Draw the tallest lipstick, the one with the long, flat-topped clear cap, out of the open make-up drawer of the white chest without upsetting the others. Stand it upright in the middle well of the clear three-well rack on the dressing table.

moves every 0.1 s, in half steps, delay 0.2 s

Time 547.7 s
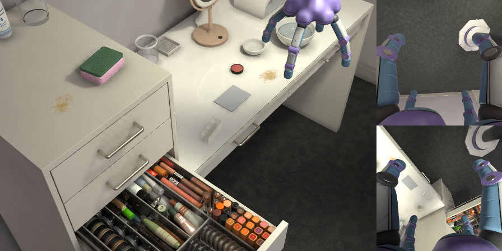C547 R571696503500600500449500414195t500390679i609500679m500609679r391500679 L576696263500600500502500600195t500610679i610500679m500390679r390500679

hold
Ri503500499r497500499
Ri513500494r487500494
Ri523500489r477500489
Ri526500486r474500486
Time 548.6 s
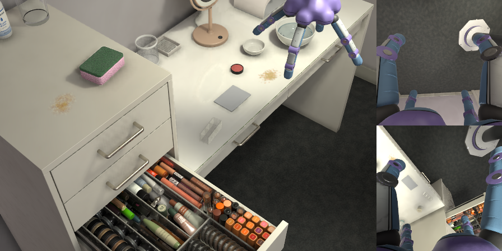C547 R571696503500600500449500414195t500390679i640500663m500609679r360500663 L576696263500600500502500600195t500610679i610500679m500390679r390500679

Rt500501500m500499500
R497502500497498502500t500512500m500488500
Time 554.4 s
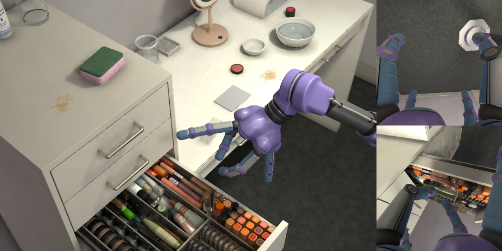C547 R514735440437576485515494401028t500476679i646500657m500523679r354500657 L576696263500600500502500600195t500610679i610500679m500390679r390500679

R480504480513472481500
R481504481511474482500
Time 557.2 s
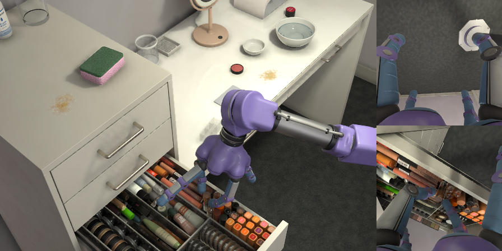C547 R504753429468593480553500415028t500476679i646500657m500523679r354500657 L576696263500600500502500600195t500610679i610500679m500390679r390500679

Rt500506500m500494500
Rt500506500m500494500
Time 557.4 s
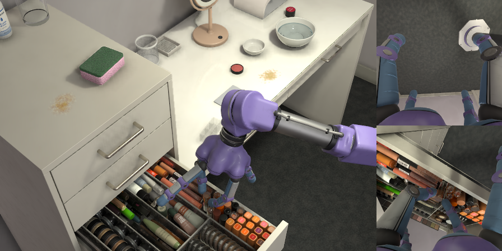C547 R504753429468593480552500415022t500480679i646500657m500521679r354500657 L576696263500600500502500600195t500610679i610500679m500390679r390500679

Rt500502499m500497499
Rt500504496i497500503m500493495r503500503
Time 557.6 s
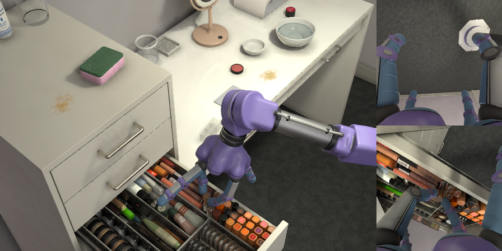C547 R504753429468593480552500415018t500482680i646500657m500519679r354500657 L576696263500600500502500600195t500610679i610500679m500390679r390500679

Rt500507494i493500506m500488492r507500506
Rt500509495i493500506m500488493r507500506
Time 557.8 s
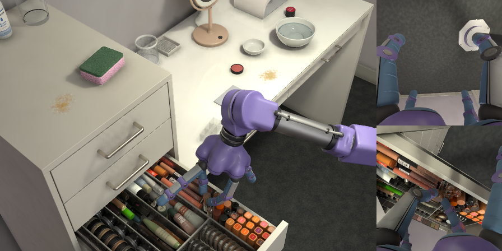C547 R504752429468593480552500415017t500482680i646500657m500519680r354500657 L576696263500600500502500600195t500610679i610500679m500390679r390500679

Ri492500506r508500506
Ri492500506r508500506
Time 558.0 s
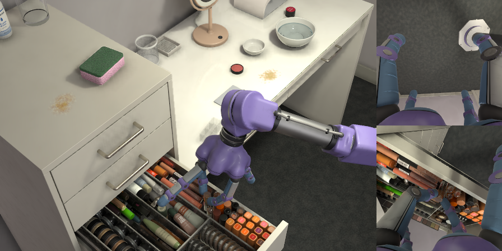C547 R504753429468593480553500415015t500483678i642500661m500517678r358500661 L576696263500600500502500600195t500610679i610500679m500390679r390500679

Ri492500506r508500506
Ri492500505r508500505
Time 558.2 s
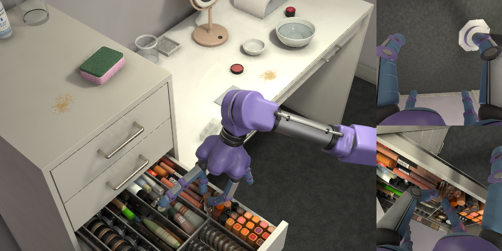C547 R504753429468593480553500415015t500483679i638500664m500518678r362500664 L576696263500600500502500600195t500610679i610500679m500390679r390500679

Ri492500505r508500505
R500492500i492500505r508500505
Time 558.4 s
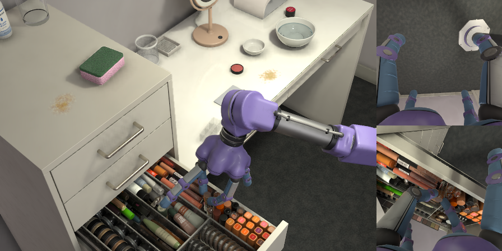C547 R504753429468593480553500415015t500483679i633500668m500518678r367500668 L576696263500600500502500600195t500610679i610500679m500390679r390500679

R500480500i492500505r508500505
R500464500i493500504r508500504
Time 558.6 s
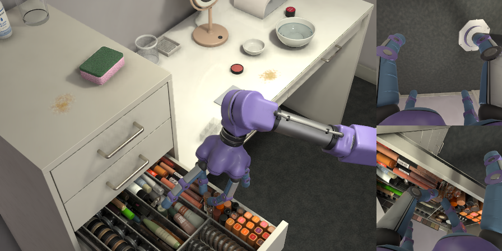C547 R505753429468593480552500415015t500483679i628500671m500518678r372500671 L576696263500600500502500600195t500610679i610500679m500390679r390500679

R500452500
R500436500
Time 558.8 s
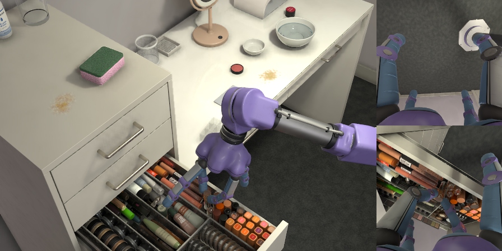C547 R505750429468593480553500415015t500483679i623500674m500518678r377500674 L576696263500600500502500600195t500610679i610500679m500390679r390500679

R500418500i498500501r504500501
R507412512
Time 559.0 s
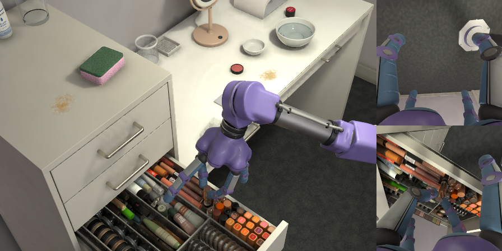C547 R505746429468593480552500415015t500483679i621500675m500518678r381500676 L576696263500600500502500600195t500610679i610500679m500390679r390500679

R516418533
R529448556499502498500
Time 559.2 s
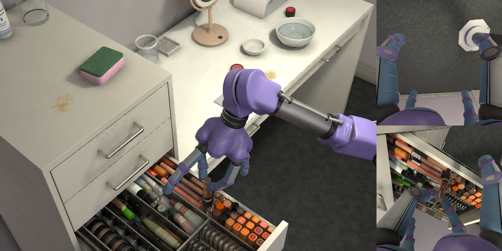C547 R505737429468593480552500415015t500483679i620500676m500518678r382500676 L576696263500600500502500600195t500610679i610500679m500390679r390500679

R540484575499506498500
R548510586499510498500
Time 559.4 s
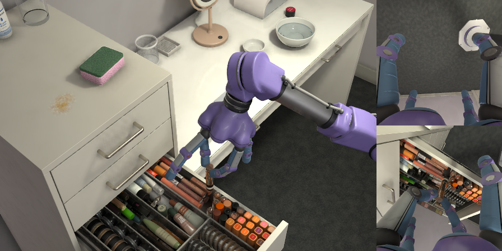C547 R507726434468593481552500415015t500483679i619500676m500518678r385500677 L576696263500600500502500600195t500610679i610500679m500390679r390500679

R551518589500514500500
R549520588500516500500
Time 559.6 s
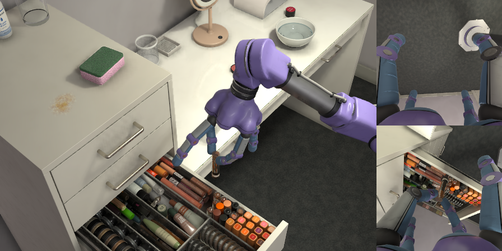C547 R512726443468593482550500413015t500483679i619500676m500518678r385500677 L576696263500600500502500600195t500610679i610500679m500390679r390500679

R548518589499520498500
R543518592499524498500
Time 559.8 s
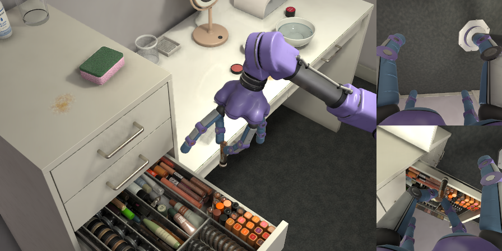C547 R517728452466593484544500410015t500483679i619500676m500518678r385500677 L576696263500600500502500600195t500610679i610500679m500390679r390500679

R536520593500526500500
R524522594500526500500
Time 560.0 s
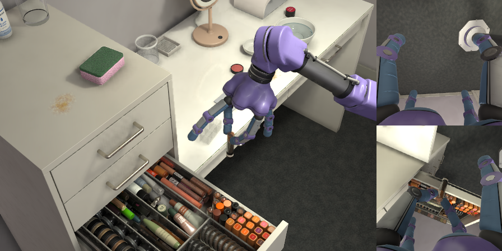C547 R522730462465593486537500407015t500483679i619500676m500518678r385500677 L576696263500600500502500600195t500610679i610500679m500390679r390500679

R511522596500526500500
R495522598500526500500
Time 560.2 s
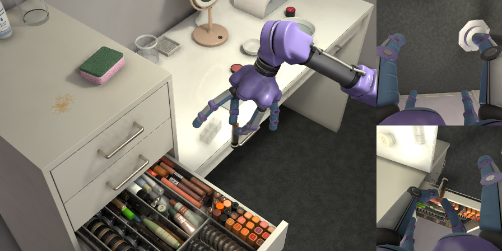C547 R525732472464593489528500404015t500483679i619500676m500518678r385500677 L576696263500600500502500600195t500610679i610500679m500390679r390500679

R480520594500524500500
R467522591502522499500
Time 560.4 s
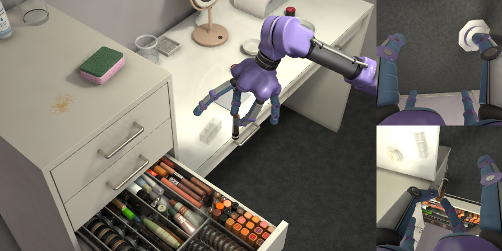C547 R526734480463593492520499402015t500483679i619500676m500518678r385500677 L576696263500600500502500600195t500610679i610500679m500390679r390500679

R459522590503520500500
R455530580501516502500
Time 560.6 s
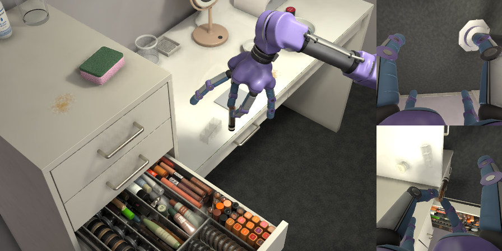C547 R523737493463593495509499400015t500483679i619500676m500518678r385500677 L576696263500600500502500600195t500610679i610500679m500390679r390500679

R452542567501512502500
R457548546503508500500
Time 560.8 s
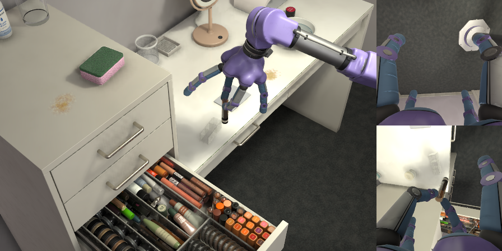C547 R519739503463593498503499400015t500483679i619500676m500518678r385500677 L576696263500600500502500600195t500610679i610500679m500390679r390500679

R467542526
R480526510
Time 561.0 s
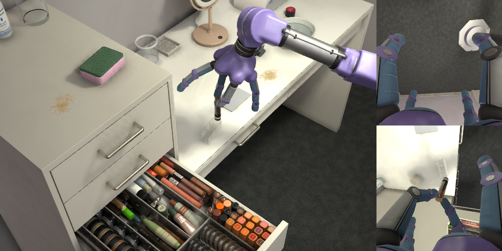C547 R515743508463593499499498400015t500483679i619500676m500518678r385500677 L576696263500600500502500600195t500610679i610500679m500390679r390500679

R491512501
hold
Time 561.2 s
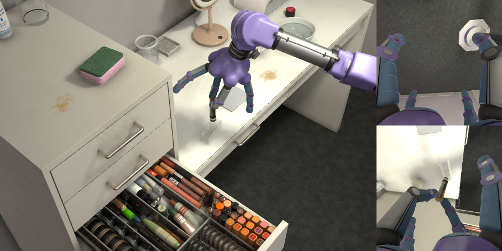C547 R511749512463593500498499400015t500483679i619500676m500518678r385500677 L576696263500600500502500600195t500610679i610500679m500390679r390500679

hold
R500500497501502502500i499500500m498490495
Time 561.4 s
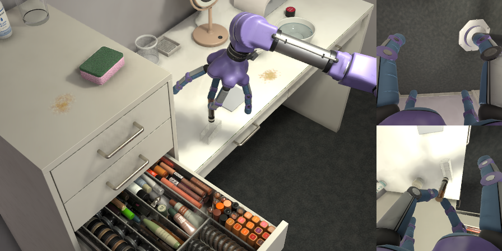C547 R510749512463593500498499400015t500483679i619500676m500518678r385500677 L576696263500600500502500600195t500610679i610500679m500390679r390500679

hold
R500500500
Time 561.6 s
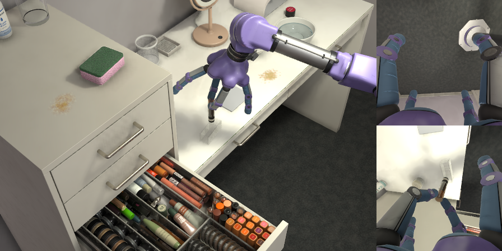C547 R510749512463593501498500400015t500483679i619500676m500518678r385500677 L576696263500600500502500600195t500610679i610500679m500390679r390500679

Ri498500501m500489494
R498508501
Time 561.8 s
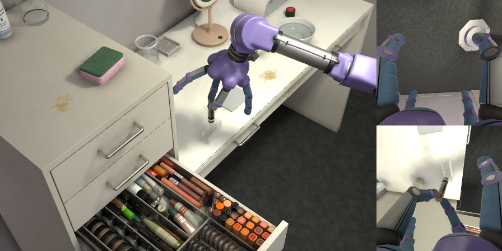C547 R510749512462593501497500400015t500483679i618500676m499518679r385500677 L576696263500600500502500600195t500610679i610500679m500390679r390500679

R498518504
R496526505
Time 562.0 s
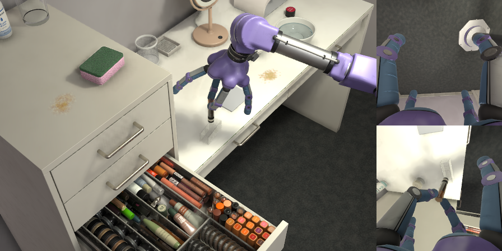C547 R510749512462593501497500400015t500483679i617500677m499518679r385500677 L576696263500600500502500600195t500610679i610500679m500390679r390500679

R497528502
R500526500
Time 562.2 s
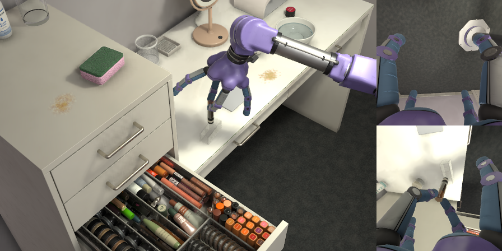C547 R510752513462593501497500400015t500483679i616500677m500518678r385500677 L576696263500600500502500600195t500610679i610500679m500390679r390500679

R502526499
R500524500
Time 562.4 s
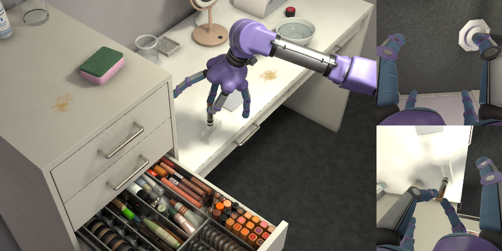C547 R509754513462593501497500400015t500483679i616500677m500518678r385500677 L576696263500600500502500600195t500610679i610500679m500390679r390500679

R500524500
R500522500
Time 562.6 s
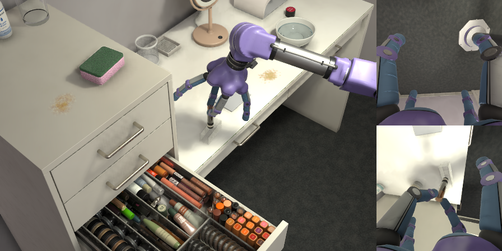C547 R510758513462593501497500400015t500483679i616500677m500518678r385500677 L576696263500600500502500600195t500610679i610500679m500390679r390500679

R500524500
R500522500
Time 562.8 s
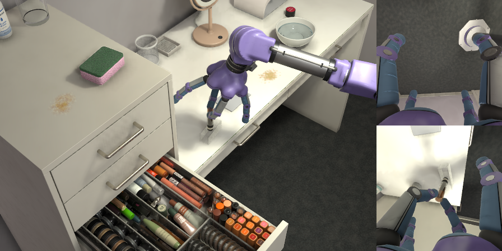C547 R509760513462593501497500400015t500483679i616500677m500518678r385500677 L576696263500600500502500600195t500610679i610500679m500390679r390500679

R500522500
R500516500
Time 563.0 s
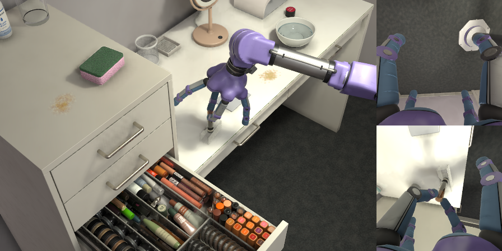C547 R509762513462593501497500400015t500483679i616500677m500518678r385500677 L576696263500600500502500600195t500610679i610500679m500390679r390500679

hold
R500500500
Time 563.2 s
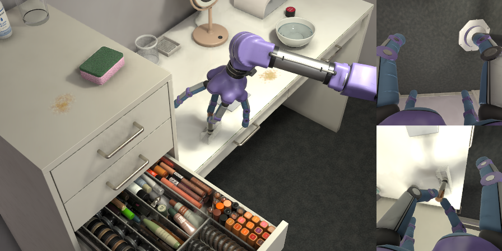C547 R510765513462593501497500400015t500483679i616500677m500518678r385500677 L576696263500600500502500600195t500610679i610500679m500390679r390500679

hold
Rm500490495
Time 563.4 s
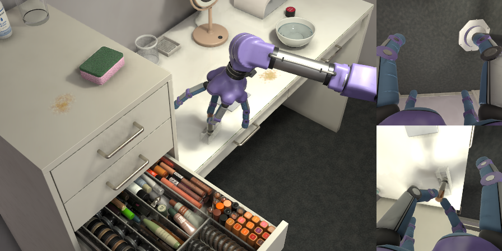C547 R509765513462593501497500400015t500483679i616500677m500518678r385500677 L576696263500600500502500600195t500610679i610500679m500390679r390500679

Rt500504498m500495498
Rt500499500m500501500
Rt500497500m500502500
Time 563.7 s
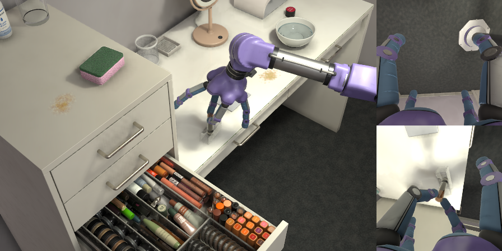C547 R509765513462593501497500400015t500483679i616500677m500518678r385500677 L576696263500600500502500600195t500610679i610500679m500390679r390500679

Rt500496500m500504500
Rt500494500i510500495m500505500r490500495
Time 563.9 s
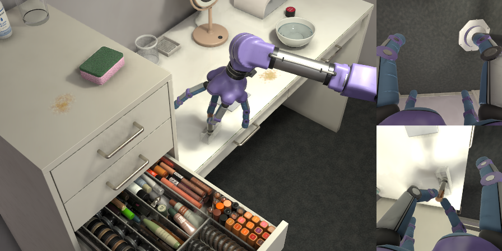C547 R509765513462593501497500400017t500482679i616500677m500519679r385500677 L576696263500600500502500600195t500610679i610500679m500390679r390500679

Rt500496500i517500491r480500489
Ri521500487
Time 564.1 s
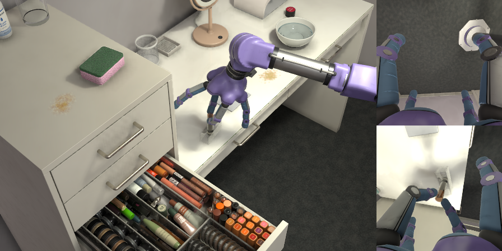C547 R509765513462593501497500400020t500481679i616500677m500520679r385500677 L576696263500600500502500600195t500610679i610500679m500390679r390500679

Ri519500487r481500488
R500494500i511500491r487500491
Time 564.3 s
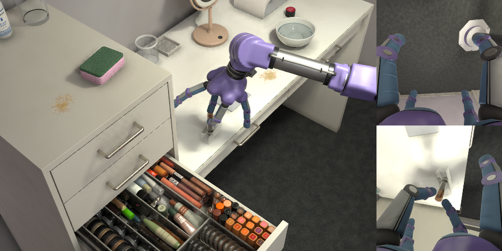C547 R509765513462593501497500400026t500477679i621500675m500523679r380500674 L576696263500600500502500600195t500610679i610500679m500390679r390500679

R500482500i508500493r491500493
R503466500i505500496
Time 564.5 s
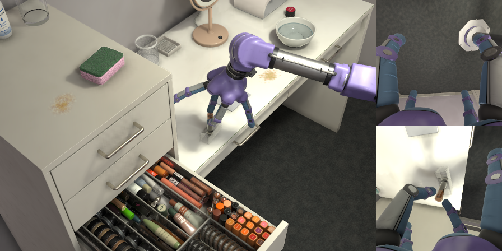C547 R509765513462593501497500400029t500476679i637500665m500524679r364500665 L576696263500600500502500600195t500610679i610500679m500390679r390500679

R504452502t500499500m500501500r498500498
R516444505t500496500m500503500
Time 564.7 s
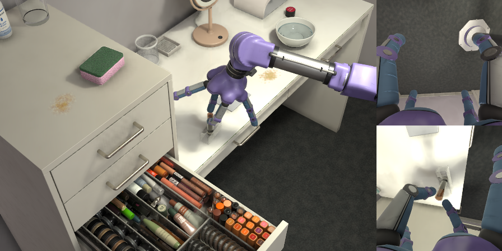C547 R510764513462593501497500400029t500476679i642500661m500524679r356500659 L576696263500600500502500600195t500610679i610500679m500390679r390500679

R533442508r498500498
R548446512m500503500r497500497
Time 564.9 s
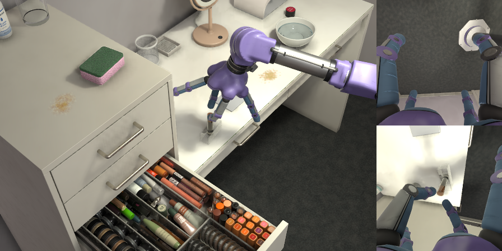C547 R510759513462593501497500400029t500476679i646500658m500524679r356500659 L576696263500600500502500600195t500610679i610500679m500390679r390500679

R557452513
R561456515
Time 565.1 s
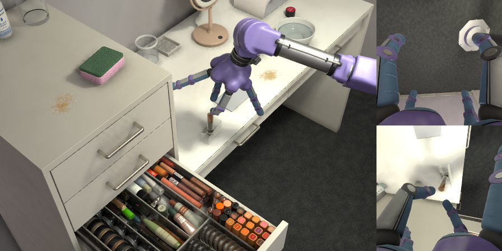C547 R513752514462592502497500400034t500473679i646500658m500526679r356500660 L576696263500600500502500600195t500610679i610500679m500390679r390500679

R562458514
R554462513
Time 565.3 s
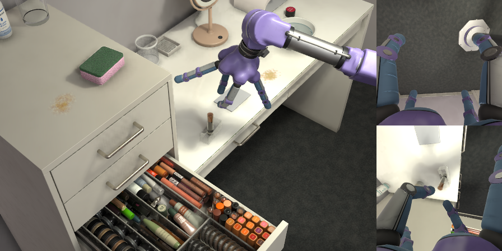C547 R519747515462592502497501400036t500472679i646500658m500528679r356500660 L576696263500600500502500600195t500610679i610500679m500390679r390500679

R541470509
R526482506
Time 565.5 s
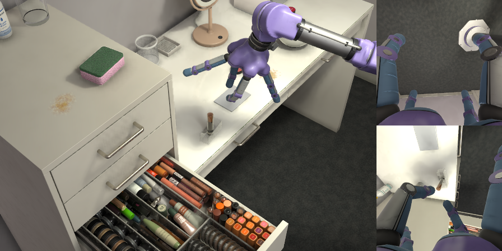C547 R524743516462592502497501400036t500472679i646500658m500528679r356500660 L576696263500600500502500600195t500610679i610500679m500390679r390500679

hold
hold
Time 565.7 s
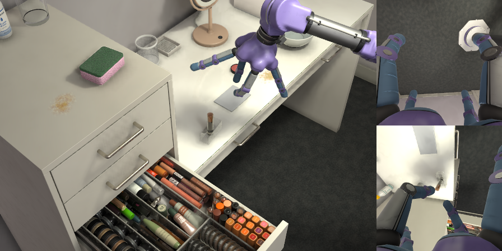C547 R530738518462592502497501400036t500472679i646500658m500528679r356500660 L576696263500600500502500600195t500610679i610500679m500390679r390500679

hold
hold
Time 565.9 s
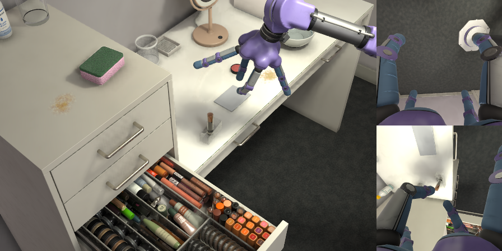C547 R532738518462592502497500400036t500472679i646500658m500528679r356500660 L576696263500600500502500600195t500610679i610500679m500390679r390500679

hold
hold
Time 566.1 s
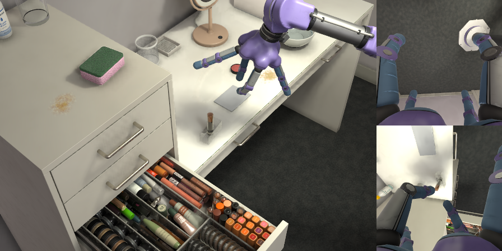C547 R532738518462593501497500400036t500472679i646500658m500528679r356500660 L576696263500600500502500600195t500610679i610500679m500390679r390500679

hold
hold
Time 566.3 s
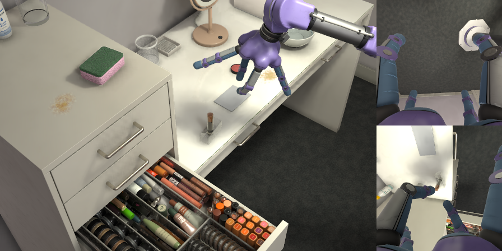C547 R532738518462593501497500400036t500472679i646500658m500528679r356500660 L576696263500600500502500600195t500610679i610500679m500390679r390500679

hold
hold
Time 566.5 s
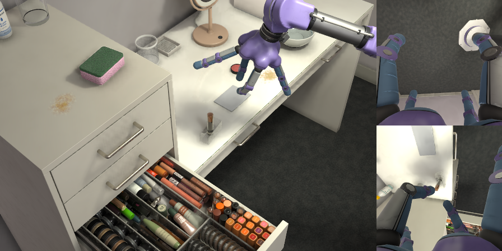C547 R532738518462593501497500400036t500472679i646500658m500528679r356500660 L576696263500600500502500600195t500610679i610500679m500390679r390500679

hold
hold
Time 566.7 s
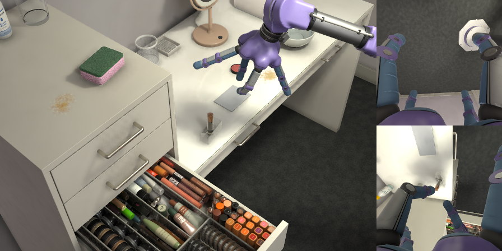C547 R532738518462593501497500400036t500472679i646500658m500528679r356500660 L576696263500600500502500600195t500610679i610500679m500390679r390500679

done
